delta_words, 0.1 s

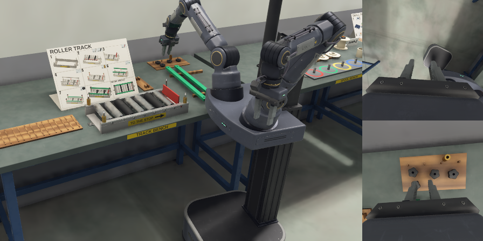R -38 891 2403, -17 95 25, 84 0 54, 28. L 310 648 1191, 0 100 1, -68 0 73, 43. Base. Camera 981, 3 49 87, 100 -6 0

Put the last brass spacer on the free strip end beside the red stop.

R right 15 down 12 away 50 tipaway 0 B500500500
